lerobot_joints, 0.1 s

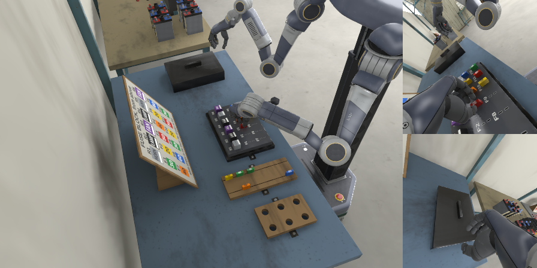R joints 19 27 29 117 -3 -105 -17, 384 -450 167, 0 1 -100, 83 -56 0, 30, tips 15 25 124, 21 69 125, 4 69 125, -12 70 122, -28 72 109. L joints 28 46 -69 87 71 -77 -47, 437 -6 75, 0 -2 -100, 3 100 -2, 11, tips 15 -33 124, 24 -60 125, 5 -59 125, -11 -43 56, -22 -42 51. Torso joints 588. Base. Camera 785 795 993, -13 -65 -75, -95 29 -8
{"right_j1.pos": 18.9, "right_j2.pos": 27.0, "right_j3.pos": 29.1, "right_j4.pos": 117.3, "right_j5.pos": -3.5, "right_j6.pos": -105.2, "right_j7.pos": -17.0, "right_grip.pos": 31, "right_thumb_x.pos": 14.9, "right_thumb_y.pos": 24.5, "right_thumb_z.pos": 124.3, "right_index_x.pos": 21.0, "right_index_y.pos": 69.4, "right_index_z.pos": 125.3, "right_middle_x.pos": 4.1, "right_middle_y.pos": 69.5, "right_middle_z.pos": 125.2, "right_ring_x.pos": -12.4, "right_ring_y.pos": 70.1, "right_ring_z.pos": 121.7, "right_little_x.pos": -27.8, "right_little_y.pos": 72.1, "right_little_z.pos": 109.1, "left_j1.pos": 27.6, "left_j2.pos": 46.4, "left_j3.pos": -68.5, "left_j4.pos": 87.0, "left_j5.pos": 71.1, "left_j6.pos": -76.6, "left_j7.pos": -46.9, "left_grip.pos": 12, "left_thumb_x.pos": 15.1, "left_thumb_y.pos": -33.3, "left_thumb_z.pos": 124.1, "left_index_x.pos": 23.6, "left_index_y.pos": -59.9, "left_index_z.pos": 125.0, "left_middle_x.pos": 4.9, "left_middle_y.pos": -59.1, "left_middle_z.pos": 124.8, "left_ring_x.pos": -10.6, "left_ring_y.pos": -42.8, "left_ring_z.pos": 56.1, "left_little_x.pos": -22.1, "left_little_y.pos": -41.8, "left_little_z.pos": 50.6, "t1.pos": 588.5, "forward.pos": 0.0, "left.pos": 0.0, "turn_left.pos": 0.0}

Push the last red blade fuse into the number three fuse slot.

{"right_j1.pos": 18.7, "right_j2.pos": 26.7, "right_j3.pos": 29.1, "right_j4.pos": 117.4, "right_j5.pos": -3.4, "right_j6.pos": -105.0, "right_j7.pos": -16.9, "right_grip.pos": 32, "right_thumb_x.pos": 15.0, "right_thumb_y.pos": 24.2, "right_thumb_z.pos": 124.4, "right_index_x.pos": 20.9, "right_index_y.pos": 69.6, "right_index_z.pos": 125.6, "right_middle_x.pos": 4.1, "right_middle_y.pos": 69.9, "right_middle_z.pos": 125.3, "right_ring_x.pos": -12.5, "right_ring_y.pos": 70.1, "right_ring_z.pos": 121.8, "right_little_x.pos": -27.8, "right_little_y.pos": 72.0, "right_little_z.pos": 109.1, "left_j1.pos": 31.5, "left_j2.pos": 48.7, "left_j3.pos": -67.9, "left_j4.pos": 88.5, "left_j5.pos": 74.4, "left_j6.pos": -79.6, "left_j7.pos": -48.0, "left_grip.pos": 16, "left_thumb_x.pos": 15.2, "left_thumb_y.pos": -30.9, "left_thumb_z.pos": 124.1, "left_index_x.pos": 23.7, "left_index_y.pos": -61.3, "left_index_z.pos": 125.0, "left_middle_x.pos": 4.9, "left_middle_y.pos": -60.8, "left_middle_z.pos": 124.8, "left_ring_x.pos": -10.6, "left_ring_y.pos": -41.3, "left_ring_z.pos": 59.1, "left_little_x.pos": -21.6, "left_little_y.pos": -39.8, "left_little_z.pos": 52.7, "t1.pos": 589.7, "forward.pos": -0.1, "left.pos": 0.0, "turn_left.pos": 0.0}
